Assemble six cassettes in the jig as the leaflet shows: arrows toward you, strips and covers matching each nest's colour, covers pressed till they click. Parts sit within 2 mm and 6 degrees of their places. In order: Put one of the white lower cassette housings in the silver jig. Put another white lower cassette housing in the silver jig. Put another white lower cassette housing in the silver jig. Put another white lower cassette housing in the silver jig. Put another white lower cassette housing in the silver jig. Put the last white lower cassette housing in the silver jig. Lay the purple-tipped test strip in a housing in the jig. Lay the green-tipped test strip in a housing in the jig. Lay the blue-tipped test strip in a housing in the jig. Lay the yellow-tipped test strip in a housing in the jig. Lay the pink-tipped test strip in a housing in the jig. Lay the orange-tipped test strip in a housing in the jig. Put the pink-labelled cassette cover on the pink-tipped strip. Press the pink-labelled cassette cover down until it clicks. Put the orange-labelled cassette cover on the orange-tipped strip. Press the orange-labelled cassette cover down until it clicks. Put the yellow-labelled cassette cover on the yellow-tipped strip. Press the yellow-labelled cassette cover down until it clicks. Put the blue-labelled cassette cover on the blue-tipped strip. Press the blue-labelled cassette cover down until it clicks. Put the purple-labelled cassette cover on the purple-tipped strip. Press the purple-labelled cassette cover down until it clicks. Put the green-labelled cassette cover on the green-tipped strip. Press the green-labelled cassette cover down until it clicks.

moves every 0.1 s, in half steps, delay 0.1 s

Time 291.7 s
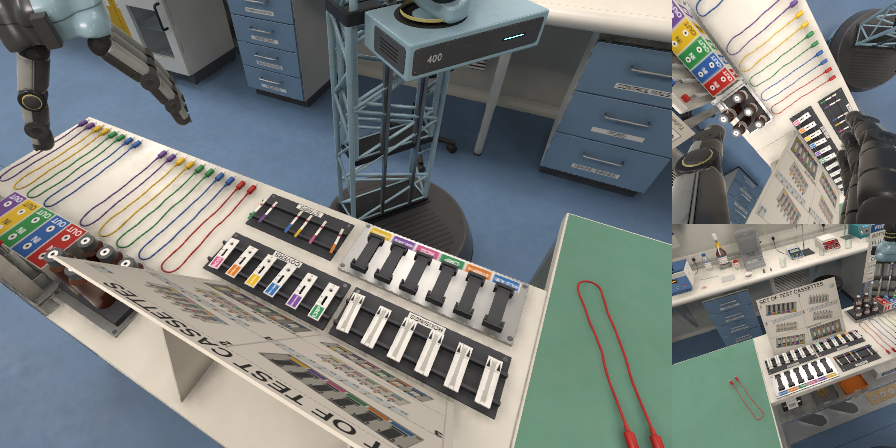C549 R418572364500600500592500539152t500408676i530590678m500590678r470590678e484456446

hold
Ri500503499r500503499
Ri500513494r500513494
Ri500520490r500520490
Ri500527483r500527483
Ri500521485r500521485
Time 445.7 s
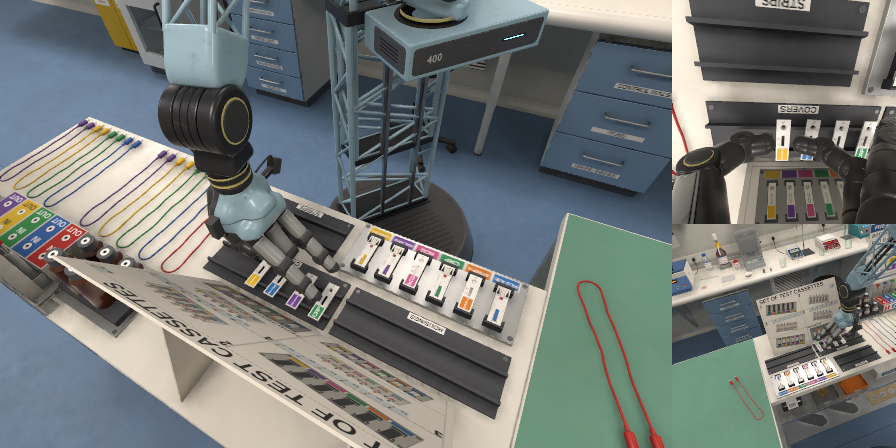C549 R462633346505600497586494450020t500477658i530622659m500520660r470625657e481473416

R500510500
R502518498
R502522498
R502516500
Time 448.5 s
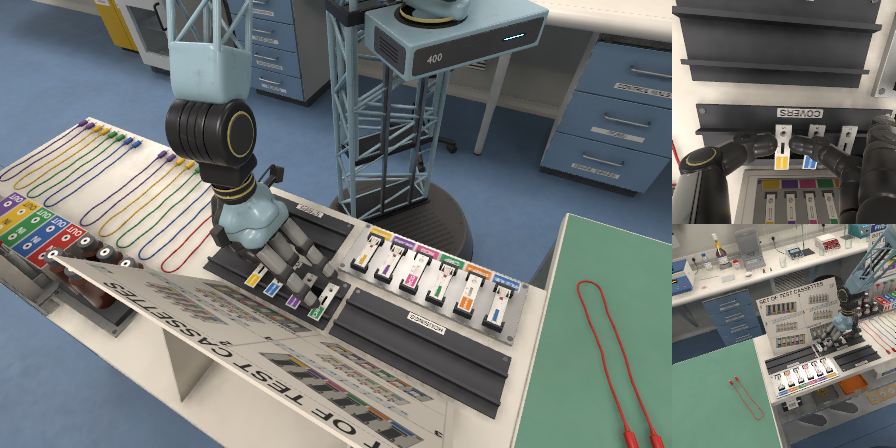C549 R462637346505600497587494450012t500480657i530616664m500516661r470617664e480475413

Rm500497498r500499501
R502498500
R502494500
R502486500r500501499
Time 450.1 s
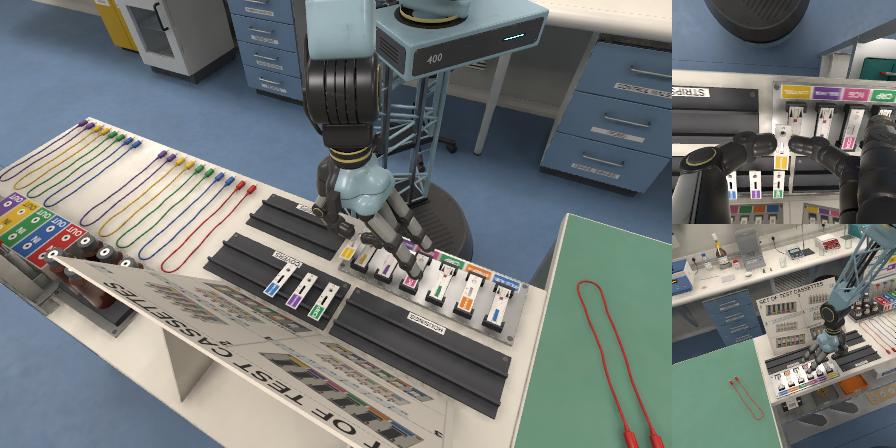C549 R505630353505600497587494451012t500480658i530614666m500515660r470616664e506460413

R514510503
hold
hold
hold
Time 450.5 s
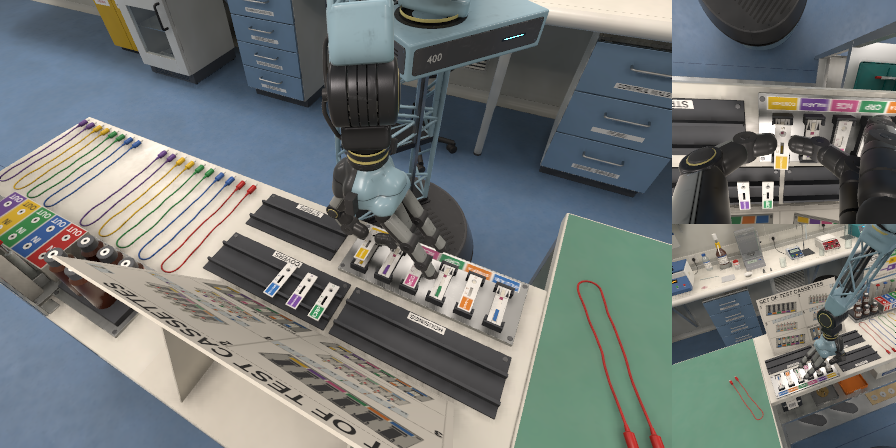C549 R509631354505600497587494451012t500480658i530614666m500515660r470616664e507461411

hold
R500508500
R500516500
R500518500
R500514500
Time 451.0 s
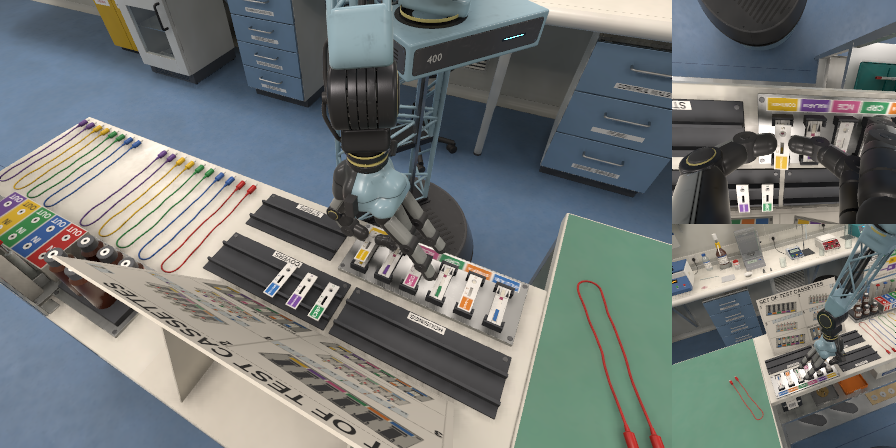C549 R509633354506600497587494451012t500480658i530614666m500515660r470616664e507462410

R502508500
R502506500
hold
R500502500
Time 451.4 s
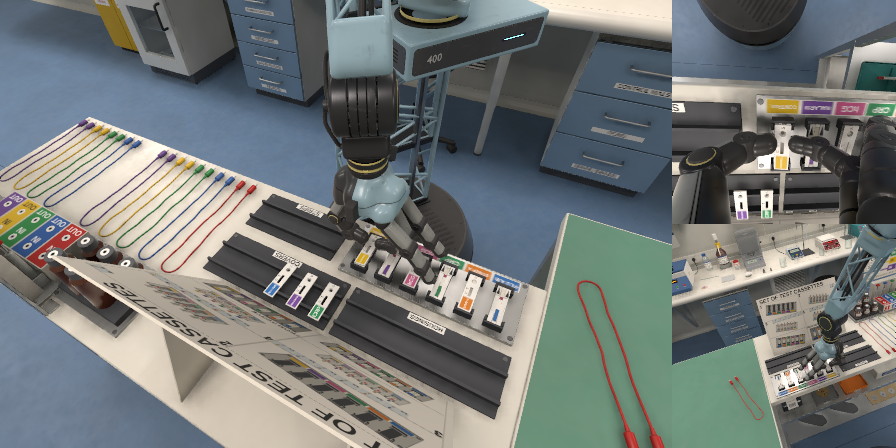C549 R509635354506600497587494451012t500480658i530614666m500515660r470616664e507463408

hold
hold
hold
Rt500501500i500503498m500499500
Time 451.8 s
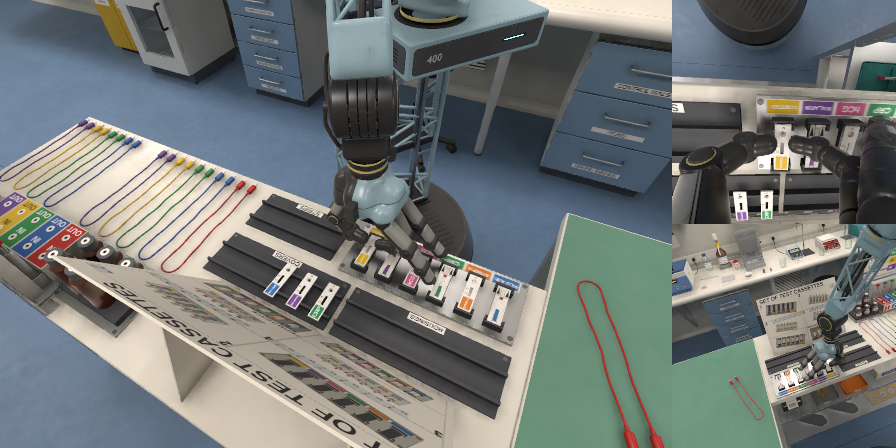C549 R509635354506600497587494451012t500480658i530614666m500515660r470616664e507463408

Rt500500499i500501500m500499500
Rt500499500m500501500
Rt500498500i500501499m500503500r500501499
Rt500497500i500501500m500504500
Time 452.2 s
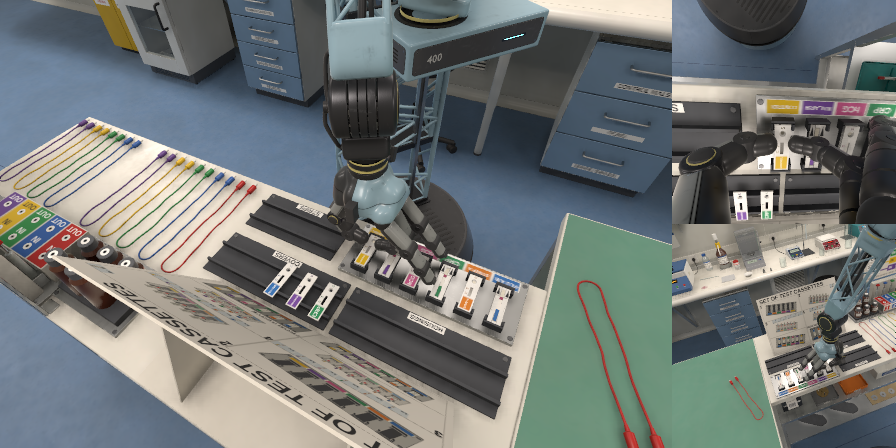C549 R509636354506600497587494451012t500480658i530614666m500515660r470616664e507463408

Rt500497500i500503498m500505500r500503498
Rt500499500i500506495r500506496
Ri500507494m500502500r500506496
Ri500505495r500504496
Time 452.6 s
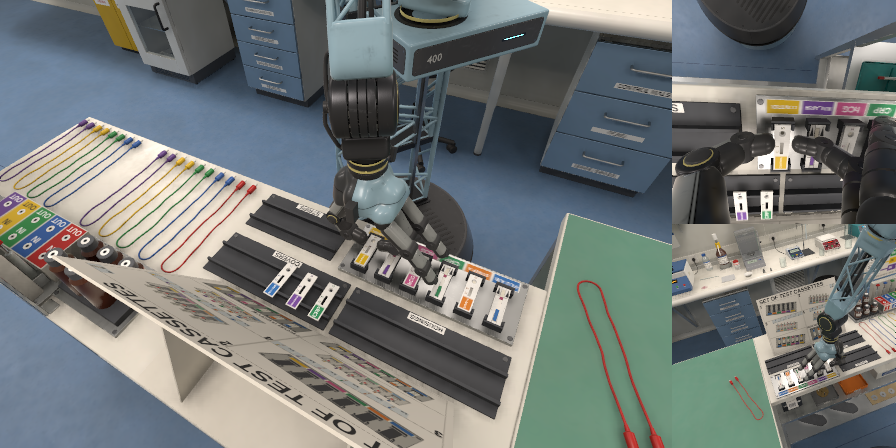C549 R509636354506600497587494451020t500477658i530617664m500520660r470619661e507463408

Ri500505496r500502498
Ri500505496r500502498
hold
Ri500504496
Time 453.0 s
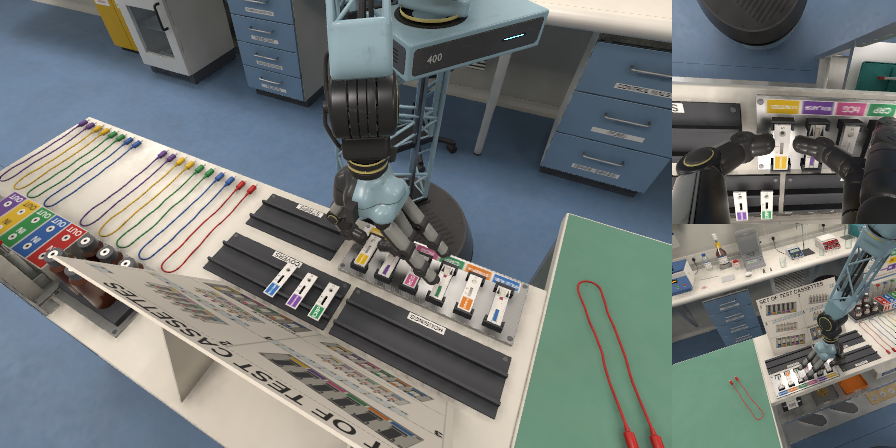C549 R509636354506600497587494451020t500477658i530621661m500521660r470621661e507463408

R500496500
R500490500
R503488494r500503497
R508490481
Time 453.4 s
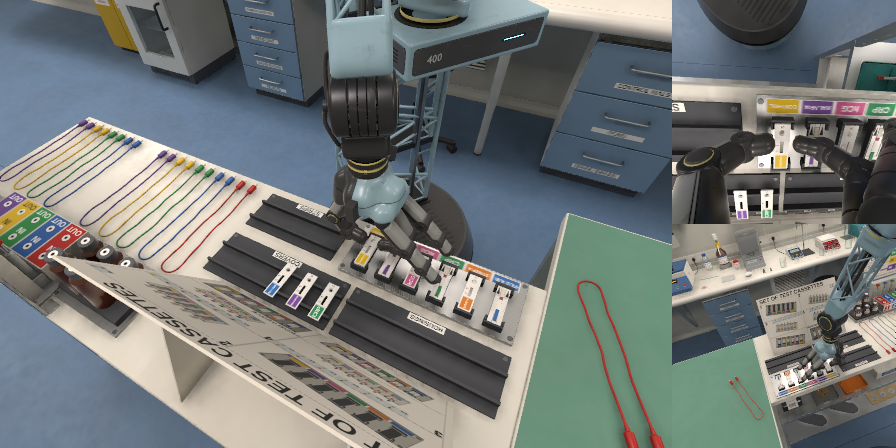C549 R509635354506600497587494451020t500477658i530624657m500521660r470623659e507463408

R512496472498500498500
R512502470
R508510479
R506514489
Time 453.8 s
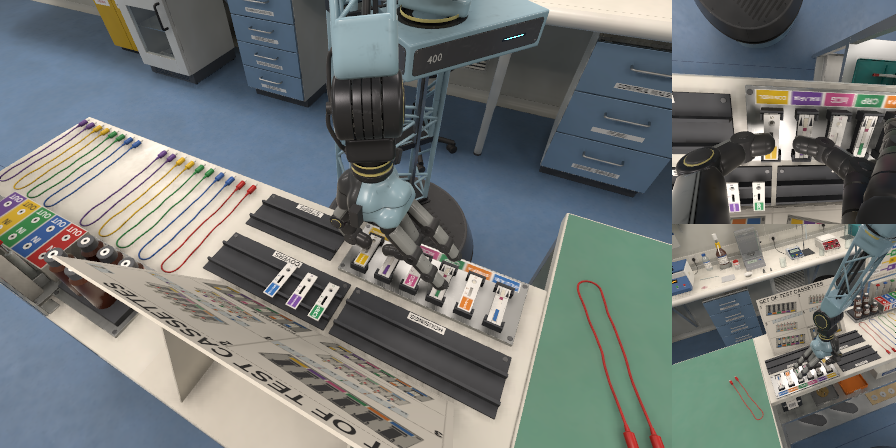C549 R511634349507600496587493451020t500477658i530625657m500521660r470622659e507463407

R500516498
R500516500
R500520498t500499502
R502520498t500498504
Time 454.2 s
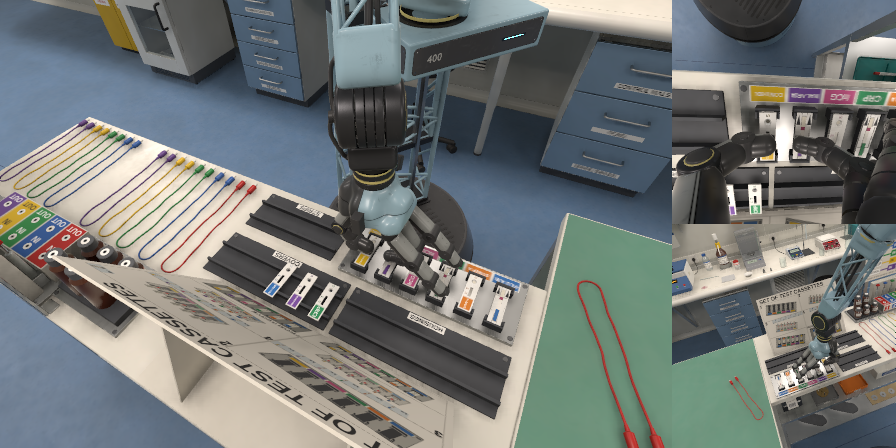C549 R511636348506600497587493451018t500479655i530625657m500521660r470622659e507465405

R505520497t500497505
R505520497t500496506
Rt500495507
hold
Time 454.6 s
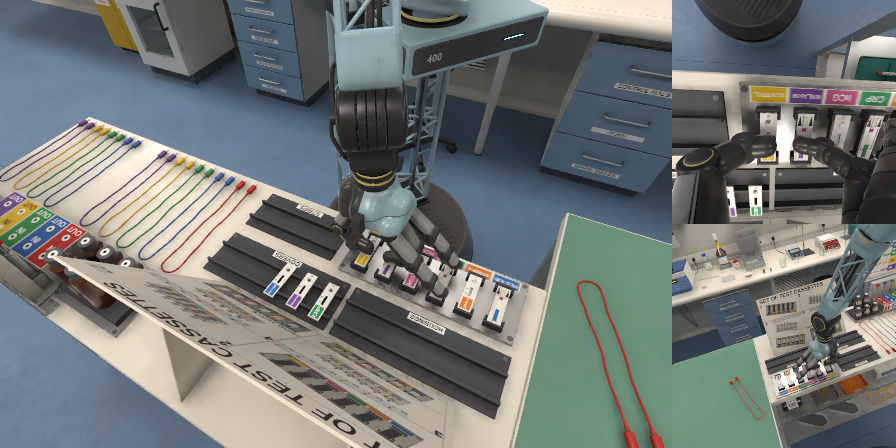C549 R511636348505600497587494450018t500479654i530625657m500521660r470622659e508465404

Rt500494508
Rt500494509
hold
R503516496t500493510
R502512498
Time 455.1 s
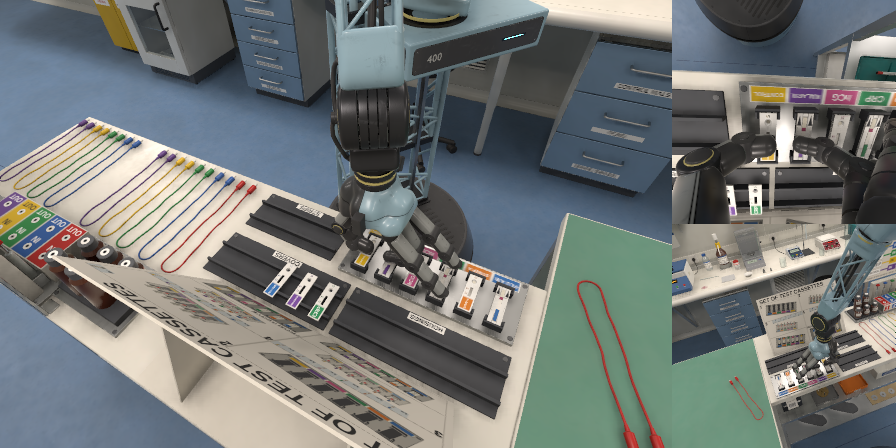C549 R511636348505600497587494450018t500479655i530625657m500521660r470622659e509465404

R502504498t500492510
R502494498
R492484498t500492507
R478474496
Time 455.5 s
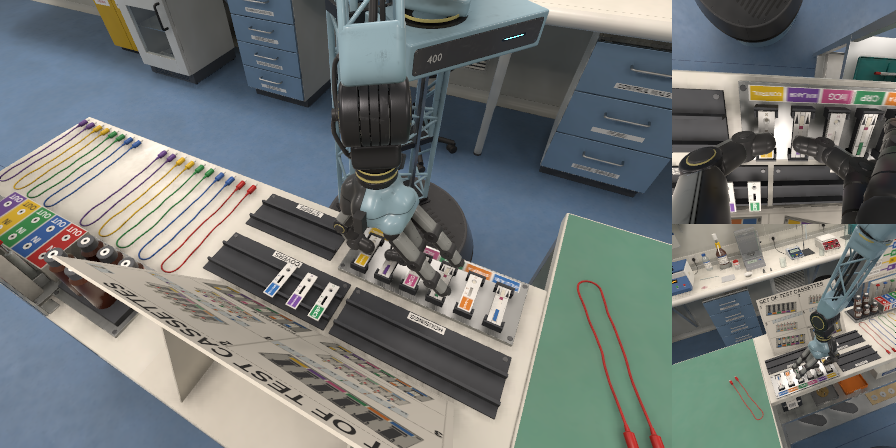C549 R512634348505600497587494451020t500477661i530625657m500521660r470622659e509464406

R455472491498502498500t500497500
R429480488t500504495
R409492484500504500500t500505494
R399500483502506500500t500505495
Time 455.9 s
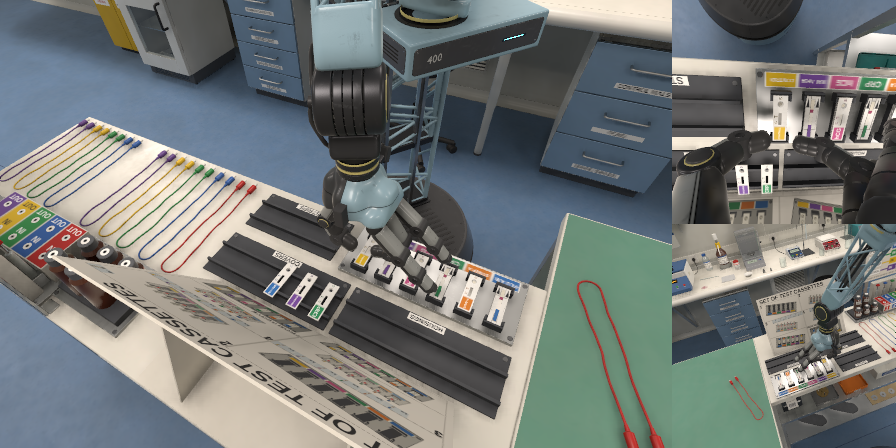C549 R504629346506600496586493450025t500472663i530625657m500521660r470622659e503463411

R401502483502506502500
R403500483500504502500
R411502485500504502500
R425508486
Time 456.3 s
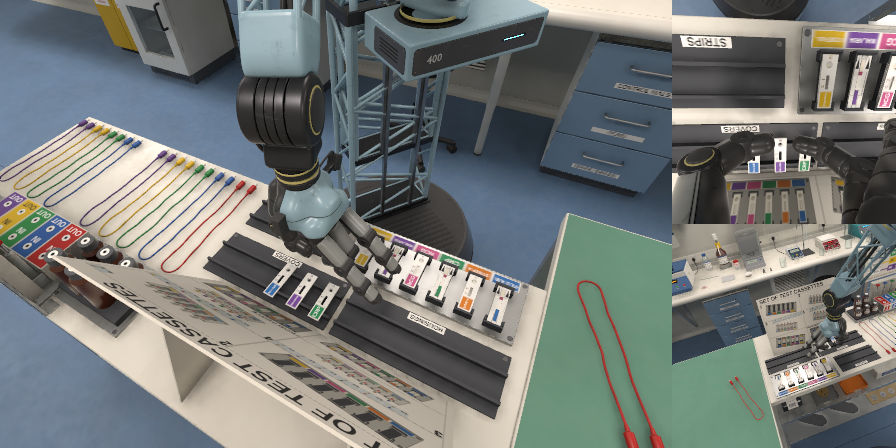C549 R483629343506600497585493447020t500477658i530625657m500521660r470622659e494467412

R447514490
R471516494
R488514500
R498508500
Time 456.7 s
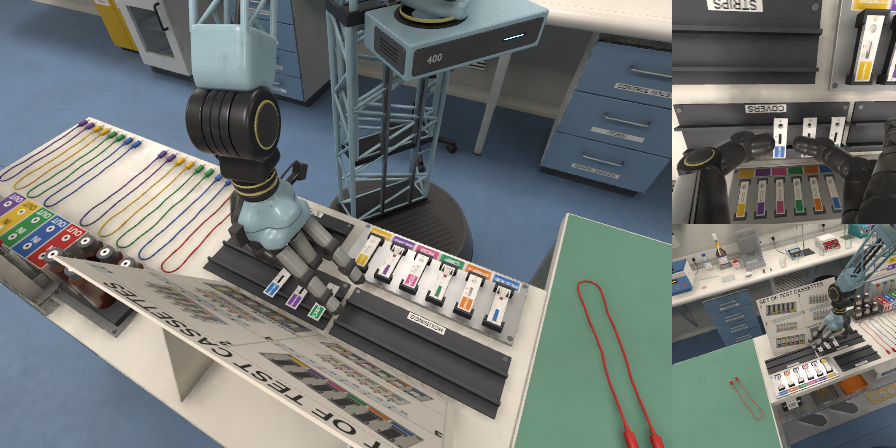C549 R471632341506600497584494446020t500477658i530625657m500521660r470622659e487471411

hold
hold
hold
hold
R500508500
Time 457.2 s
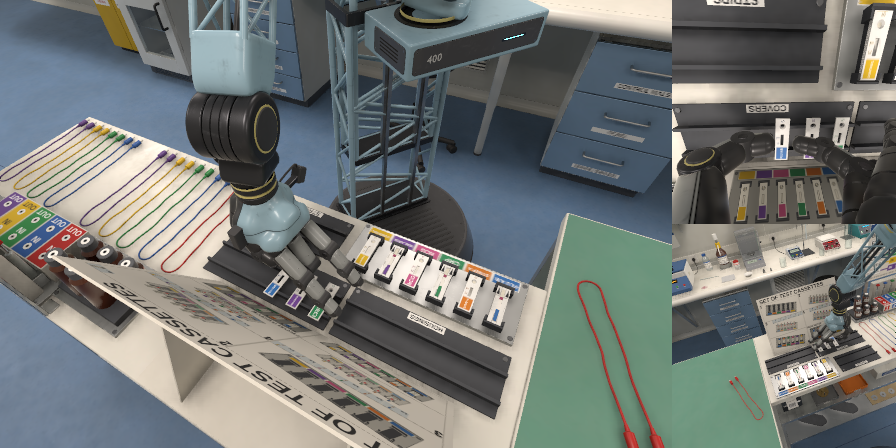C549 R471633341505600497584494446020t500477658i530625657m500521660r470622659e487472411

R502518500
R502522500
R500518500
R500512502
